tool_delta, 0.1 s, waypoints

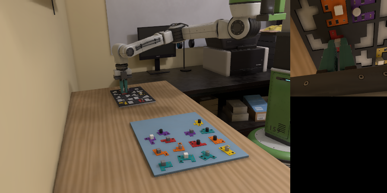R -143 377 1261, 0 100 0, 96 1 29, 11. Base. Camera 404, -2 32 95, 100 6 0

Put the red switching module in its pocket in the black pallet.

R499499500500500501510 B500500500
